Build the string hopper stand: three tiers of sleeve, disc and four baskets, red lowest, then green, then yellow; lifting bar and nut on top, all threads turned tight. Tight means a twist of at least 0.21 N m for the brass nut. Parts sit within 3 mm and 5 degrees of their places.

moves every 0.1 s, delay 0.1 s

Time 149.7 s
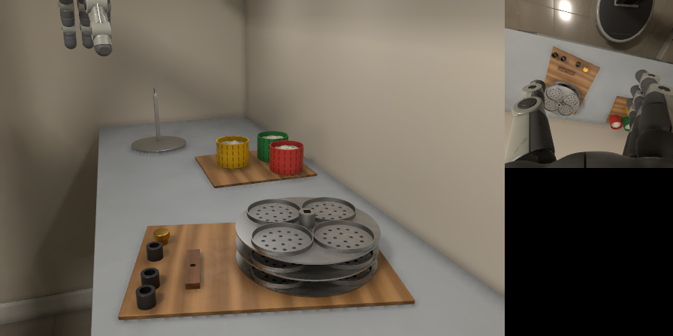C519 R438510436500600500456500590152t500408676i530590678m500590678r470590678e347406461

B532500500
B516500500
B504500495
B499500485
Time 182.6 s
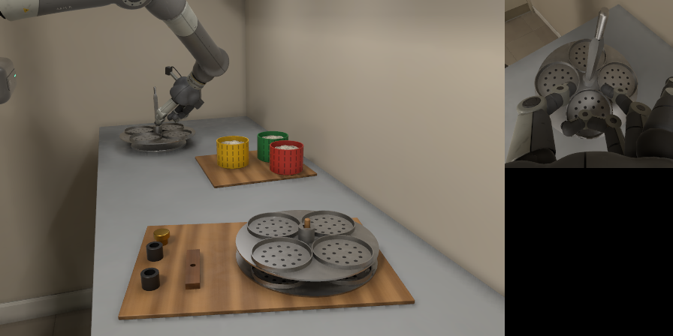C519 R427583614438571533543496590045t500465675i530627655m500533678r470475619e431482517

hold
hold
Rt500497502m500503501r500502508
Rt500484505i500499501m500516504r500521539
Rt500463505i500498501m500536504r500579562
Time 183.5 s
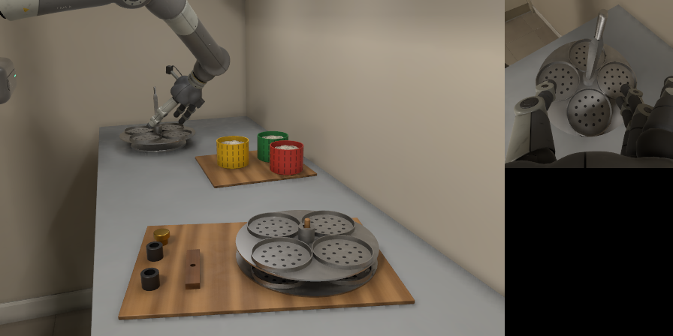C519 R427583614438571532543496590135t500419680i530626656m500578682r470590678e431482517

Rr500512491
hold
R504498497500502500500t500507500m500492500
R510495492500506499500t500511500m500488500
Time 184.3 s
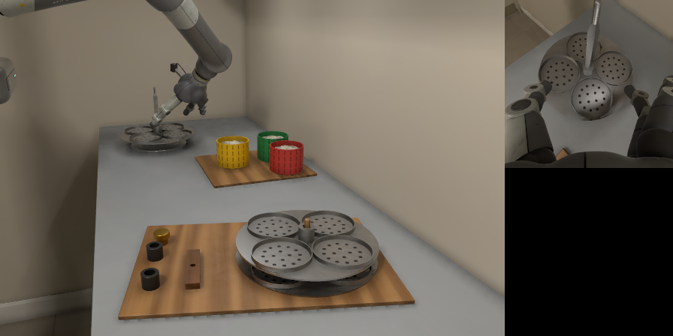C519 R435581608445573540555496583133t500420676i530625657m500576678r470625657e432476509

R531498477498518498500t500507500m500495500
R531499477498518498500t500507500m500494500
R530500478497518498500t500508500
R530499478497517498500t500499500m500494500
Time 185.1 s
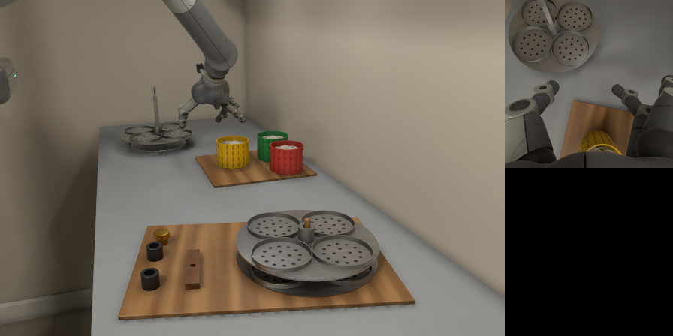C519 R463580588476579556591498542095t500434677i530622659m500553678r470622659e431463489

R530499479497517499500e496491490
R530498479497517499500e496491493
R531498479496518499500e495489498
R531497479496518500500e495489501
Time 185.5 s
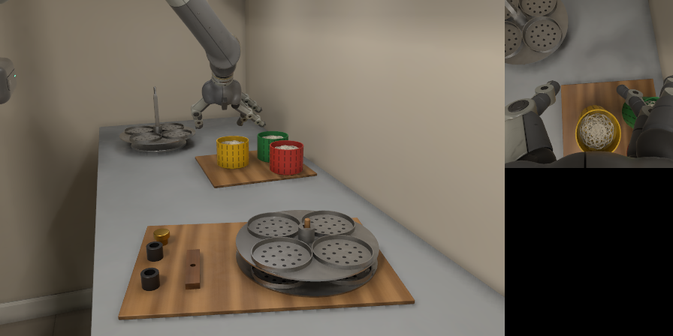C519 R477579578493582557599498516105t500435676i530625657m500563678r470625656e429459485

R530498479497518500500
R531498479497518500500
R531497479497517500500
R531497479496517500500
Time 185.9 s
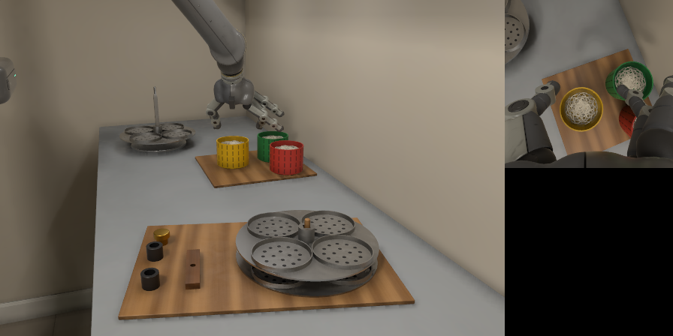C519 R491578569507585552599499488105t500435676i530625657m500563678r470625656e427455486

R531497479496518501500
R531497480497518501500
R531498479497518501500
R531499479497518501500
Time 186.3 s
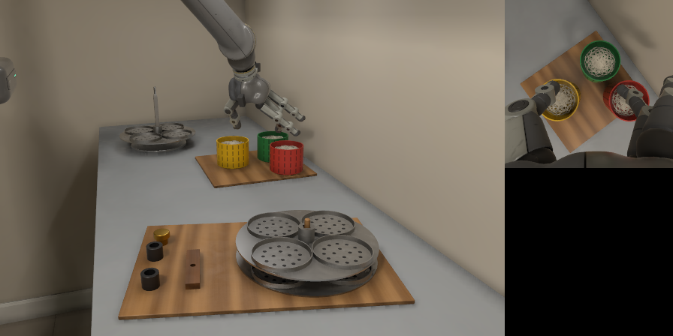C519 R505577559519588545592500461105t500435676i530625657m500563678r470625656e426453491

R530500480497517501500
R529503481497516501500
R525505484497514501500
R518506488498511501500
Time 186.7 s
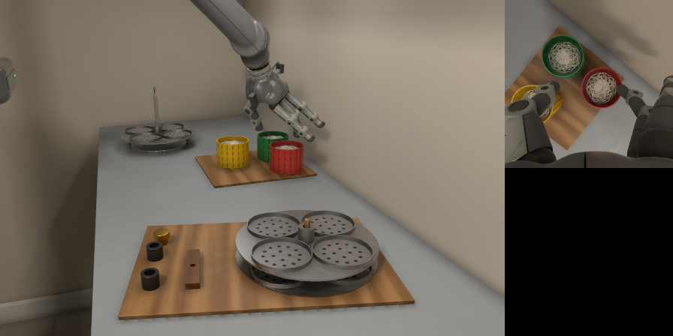C519 R519577550527590535579500438105t500435676i530625657m500563678r470625656e426456498

R510505493499506501500
R504503497
R501500500500501499500
hold
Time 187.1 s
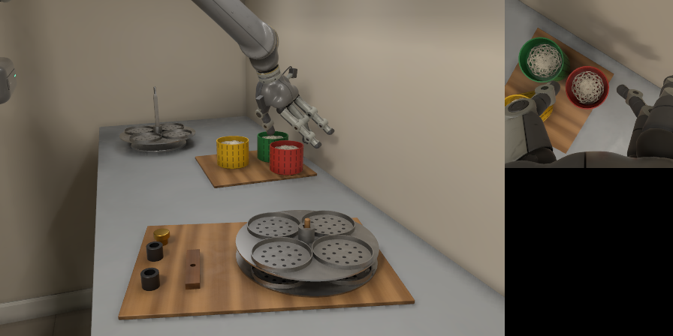C519 R524579546529591530572500431105t500435676i530625657m500563678r470625656e428459501

hold
hold
R499509499499499500500
R498517500
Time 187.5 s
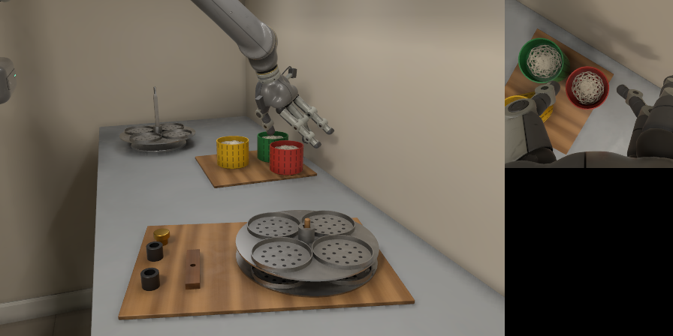C519 R524579546530591530571500430105t500435676i530625657m500563678r470625656e427459502

R498519501
R499514500
R500507499
hold
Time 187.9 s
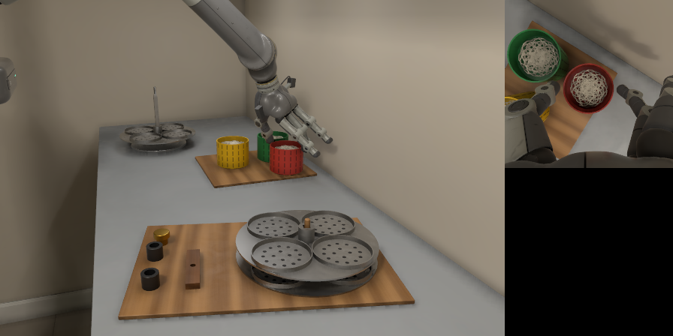C519 R524586546529591530572499431105t500435676i530625657m500563678r470625656e429463502

R500500500
hold
Rt500507500m500496500
R500501500t500508500m500495500
Rm500495500
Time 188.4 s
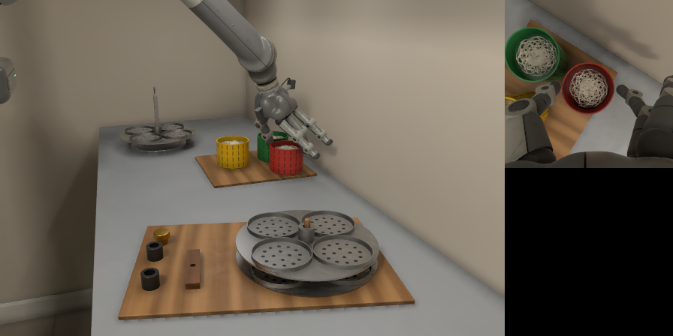C519 R524587546530591530572499431100t500438676i530625657m500561678r470625656e429463502

Rt500502500m500495500
Rm500495500
Rt500497500m500499500
Rt500500501i500498502m500496500r500498502
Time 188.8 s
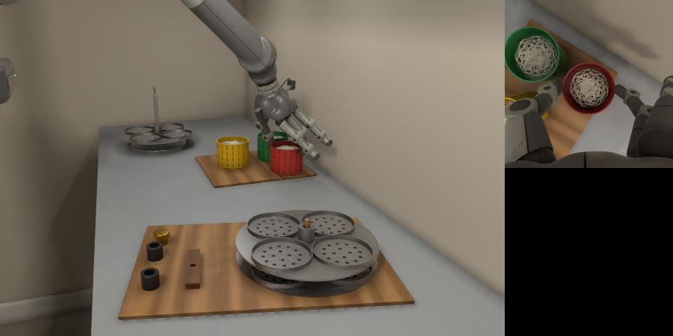C519 R524587546530591530572499431093t500441676i530625657m500557678r470625656e429463502

Rt500502500i500493506m500496500r500493506
Rt500504500m500493500r500493506
Ri500493505r500493506
R500499500i500493505m500494500r500493505
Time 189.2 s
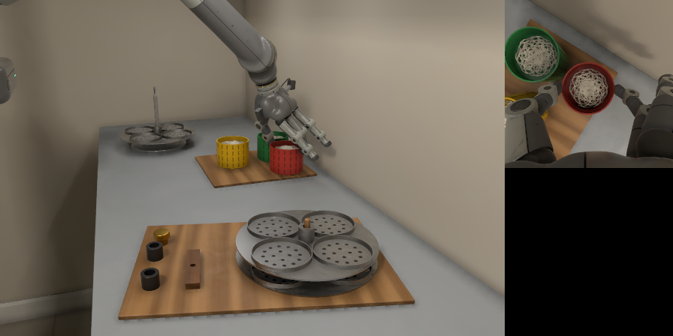C519 R524587546530591530572499431092t500440676i530619662m500555678r470619662e429463502

R500494500t500504500i500493505r500494504
R499487500i500493505
R495480502501497500500i500494504r500495503
R489477505501494501500
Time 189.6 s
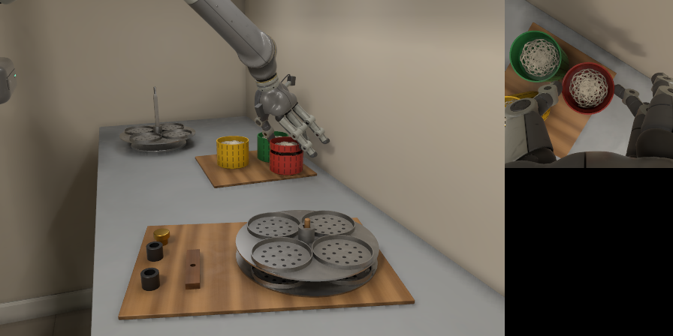C519 R523584546529591530572499431091t500441676i530611668m500555678r470612666e428461502

R482479508500489501500
R474485513500484500500
R471490516500482500500
R471494516500482501500
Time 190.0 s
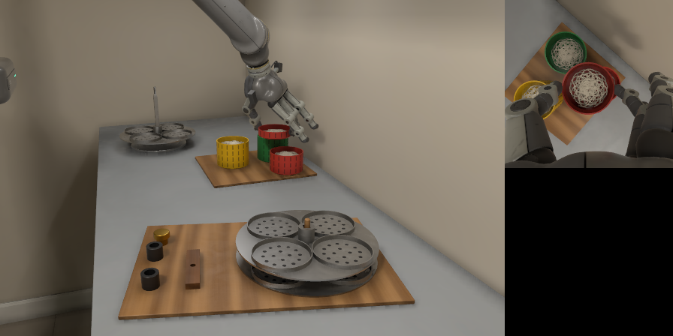C519 R514576551523591536584500446091t500441676i530608669m500555678r470609669e425454498

R471496518500483501500
R470498519500482501500
R469499520501482501500
R470500520501482500500
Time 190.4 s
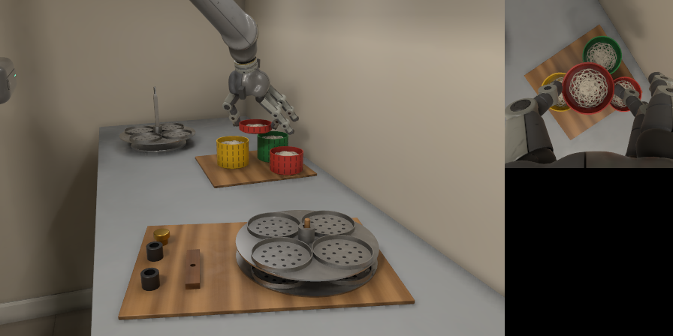C519 R501574559512591540596500471091t500441676i530608669m500555678r470609669e424450496

R470501521500482500500
R470501522500483501500
R469501523500483501500
R469502523500482501500
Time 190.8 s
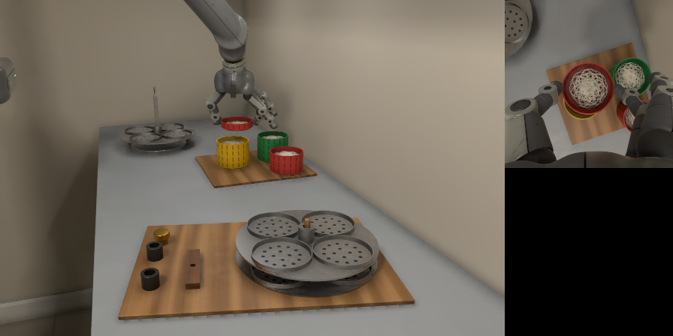C519 R487575569501591542600500498091t500441676i530608669m500555678r470609669e423450496

R469502524500482500500
R469503524500482500500
R468503525500482501500
R468503525500483501500
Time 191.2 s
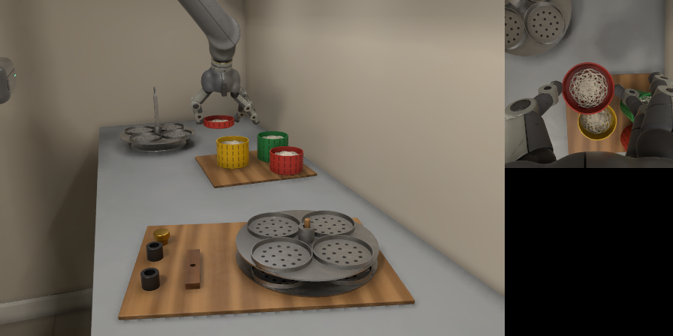C519 R473576580489591541597500526091t500441676i530608669m500555678r470609669e423450500

R468503526500483500500
R468503526500482500500e501507514
R467503526500482501500e501509515
R467504527500482501500e500509519
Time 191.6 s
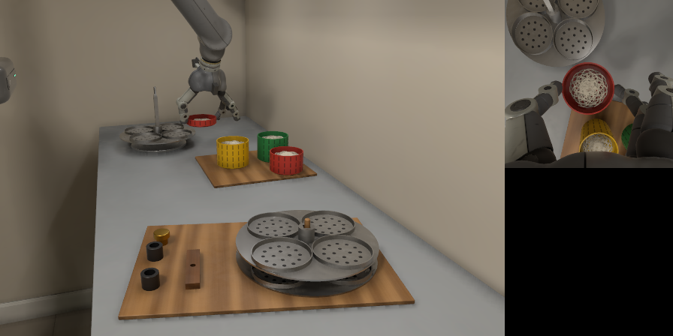C519 R458577591478591536586500551091t500441676i530608669m500555678r470609669e423453506

R468505528500483500500
R468506528500483500500
R469509526500483500500
R473509525500485500500
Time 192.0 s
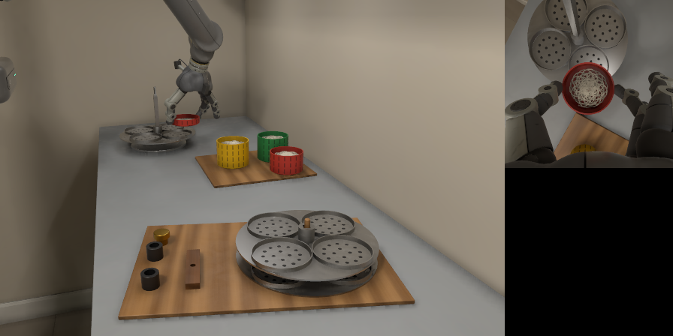C519 R444580604469591529569501572091t500441676i530608669m500555678r470609669e423457516

R481510520500488500500
R489509514500492500500
R496505506
R499501501501499500500
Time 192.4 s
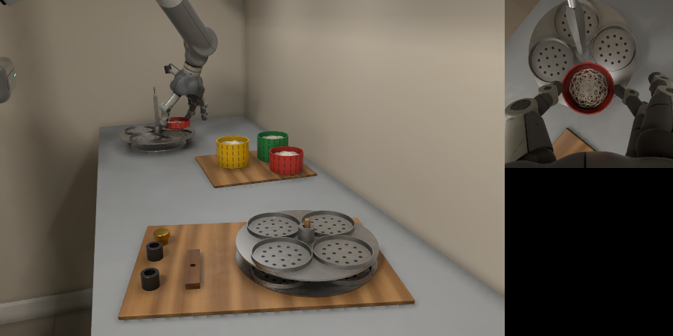C519 R436584612465591523556501583091t500441676i530608669m500555678r470609669e422463525

hold
hold
hold
R500506500500500499500
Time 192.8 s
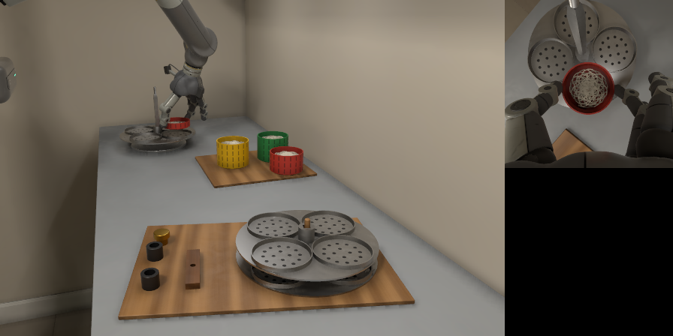C519 R436584611465590524556500583091t500441676i530608669m500555678r470609669e422464525

R500512500
R500514500
R501511500
R500508499
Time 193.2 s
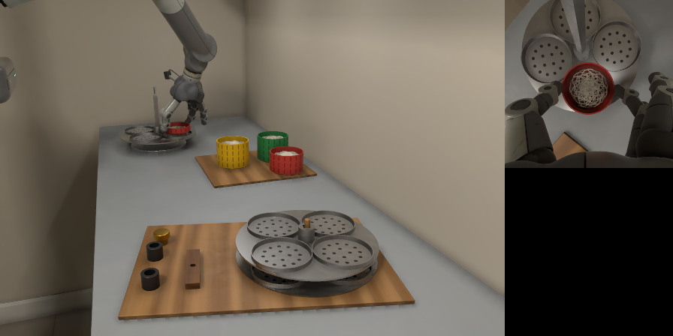C519 R436589612465591524556500583091t500441676i530608669m500555678r470609669e423466526

R500506499
R500504500
hold
hold
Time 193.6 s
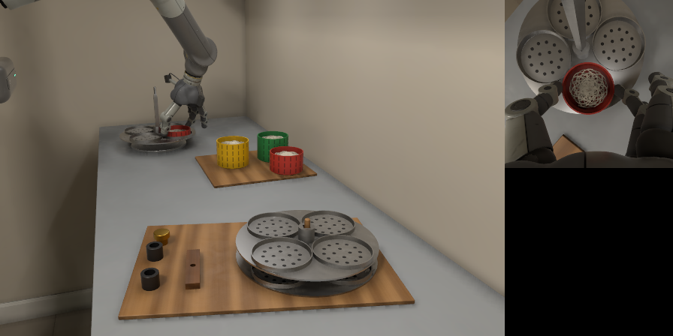C519 R436591611465591524556500583091t500441676i530608669m500555678r470609669e423468526

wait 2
R500500500t500503500m500495500r500499501
R500501500t500501500m500498500r500499500
Rt500499500m500501500r500500499
Rt500498500m500502500r500501499
Rt500496500m500504500
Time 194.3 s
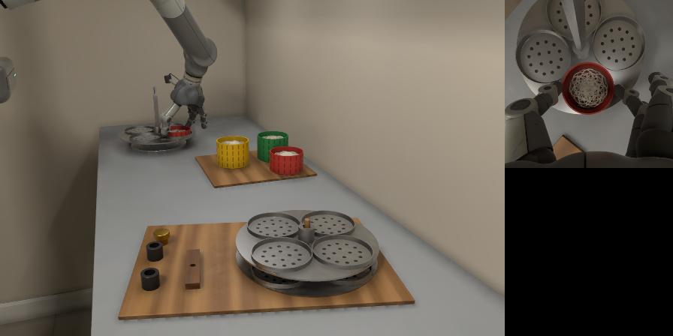C519 R436592611465591524556500583092t500440676i530608669m500556678r470608669e423468526

Rt500495500m500504500r500501500
R500497500i500508495m500506500r500507496
R500493499500501500500i500512492r500510493
R504490496500504500500i500512491r500511492
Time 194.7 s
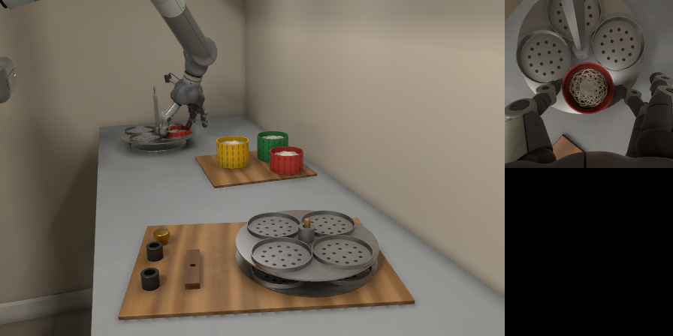C519 R436591612465591524556500583102t500436676i530612667m500561678r470613666e423468526

R508490492499508499500i500508493r500509493
R513490488499513499500i500505496r500506495
R516491486499516499500i500503497
R518492485499518499500
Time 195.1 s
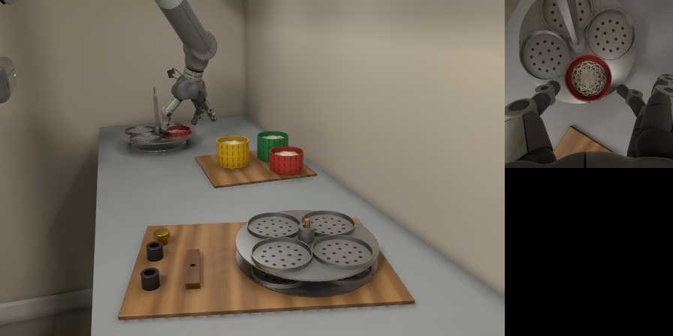C519 R441586608471592528568500573104t500435676i530620661m500563678r470623658e423462523

R519494485499518499500i500505496r500501499
R518495485499518499500i500505496
R518495485499518499500
R518495485498518499500i500504496
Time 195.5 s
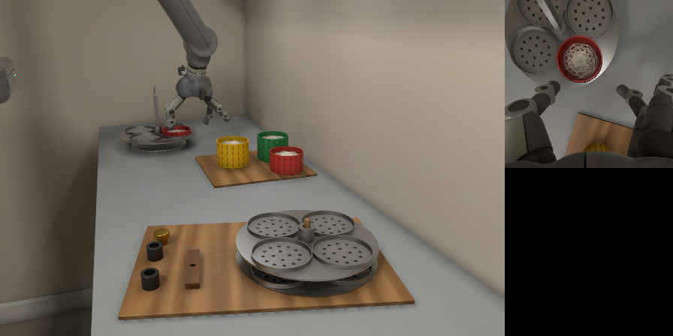C519 R449584601481592533586500551105t500435676i530622660m500563678r470624657e421455517

R518495485498518499500i500502498
R518495486499518500500
R518495486499518500500
R519496485498518499500
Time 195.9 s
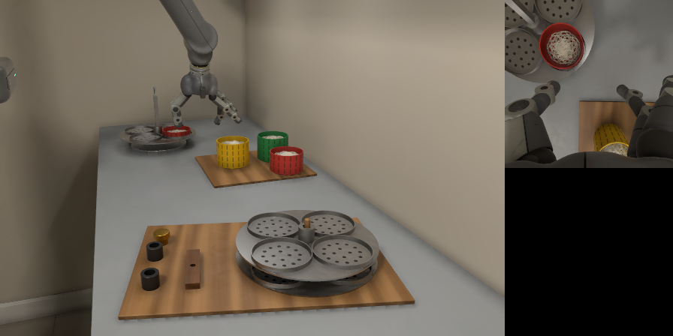C519 R457582594491593535597500525105t500435676i530624657m500563678r470624657e419450515

R518496486498518499500
R517497486498518500500
R519496486499518500500
R519497485499518500500
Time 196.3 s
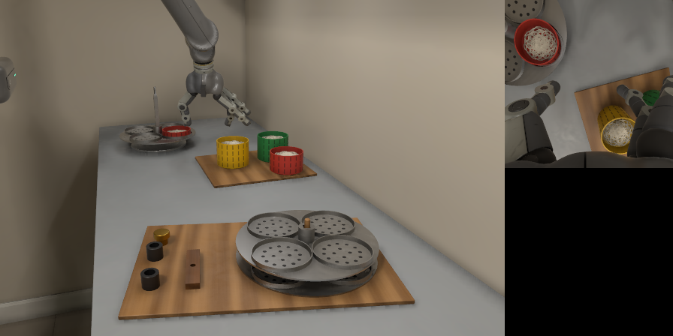C519 R466580588501594534600500497105t500435676i530624657m500563678r470624657e416445515

R518497486498518500500
R518496487498518500500
R518497486498518500500
R518497486498518500500
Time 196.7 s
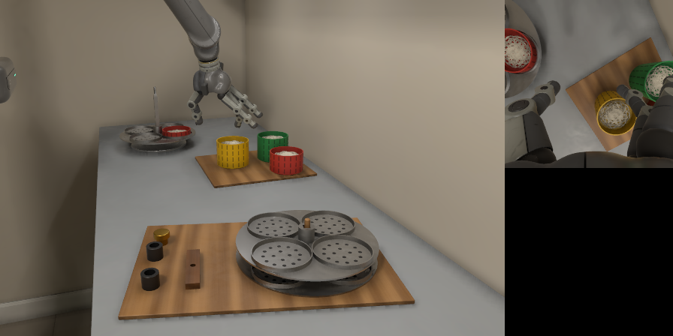C519 R474578582510595530595501469105t500435676i530624657m500563678r470624657e413443517

R519497486498519500500
R519497487498518500500
R519497487499518500500
R519497486499518500500
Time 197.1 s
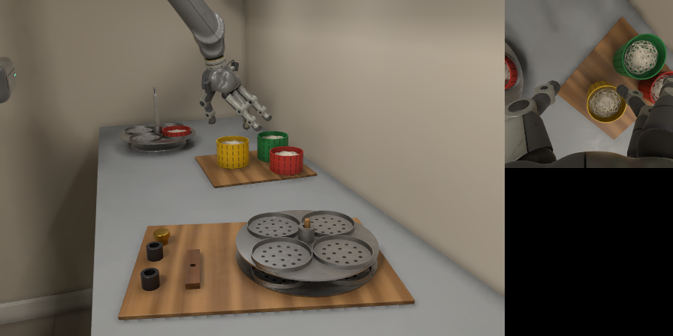C519 R483577575517596524582500443105t500435676i530624657m500563678r470624657e411442522

R519498485498518501500
R518498486498518501500
R519498486499518501500
R519498486499518501500e500508509
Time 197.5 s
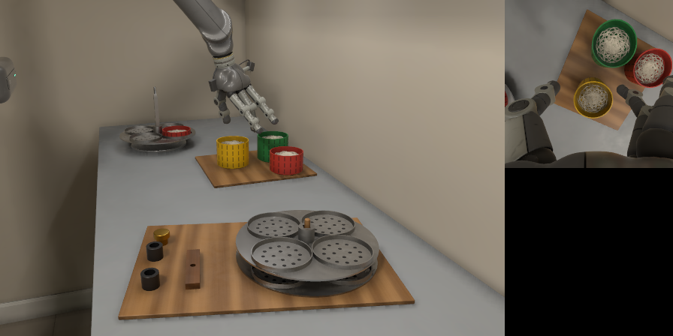C519 R491576569521596517563500422105t500435676i530624657m500563678r470624657e409444527

R519499486499518501500e500509510
R519499487499518501500e501510511
R519499487499518501500e502512511
R519500486499518501500e503513510
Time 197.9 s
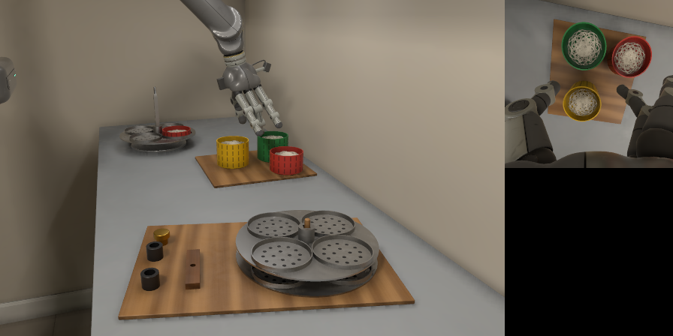C519 R500576562523597510538501408105t500435676i530624657m500563678r470624657e410447531

R519500486499518501500e504515509
R519500487499518501500e505516508
R519502486499518501500e507518506
R520502486499518501500
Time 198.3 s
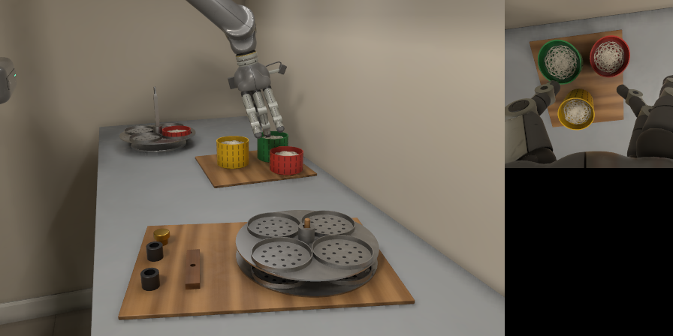C519 R508576556522597503511500401105t500435676i530624657m500563678r470624657e411454535

R519503487500518502500
R519505488500518502500
R519507488500518501500
R519509490501518501500
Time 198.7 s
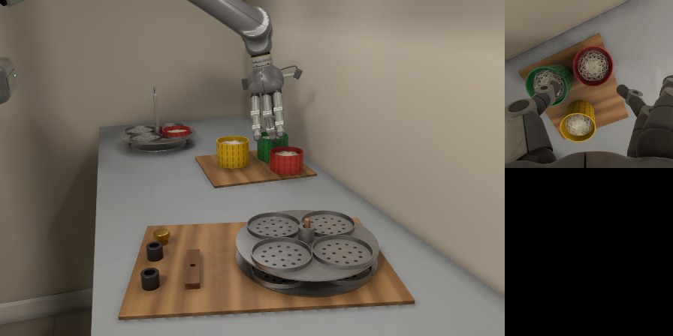C519 R517578550519598496482500402105t500435676i530624657m500563678r470624657e416464536

R517511492501516501500
R513513496500512501500
R509511499500508500500
R504507501500504500500
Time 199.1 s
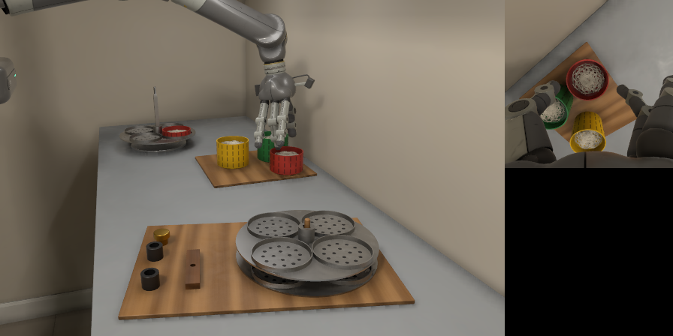C519 R523583547516599493461500408105t500435676i530624657m500563678r470624657e422477535

hold
hold
hold
hold
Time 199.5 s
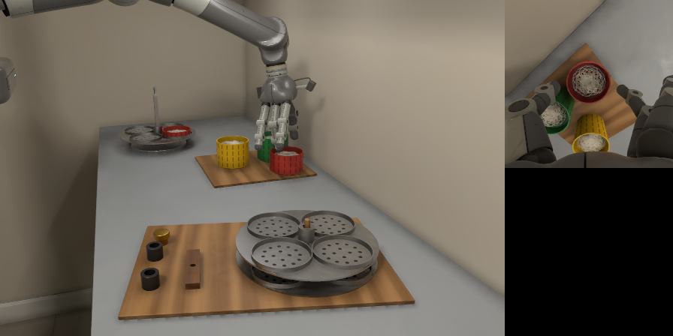C519 R524584547515599493459500409105t500435676i530624657m500563678r470624657e423480535

R500508499
R500516499
R500518499501500500500
R500514499
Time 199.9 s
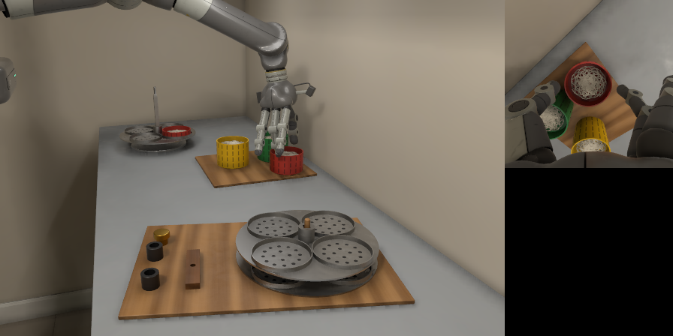C519 R524588547515599493459500409105t500435676i530624657m500563678r470624657e423482534

R500507499
R500502500
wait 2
R500500500t500504500m500496500
R500501500t500505500m500495500
Rm500495500
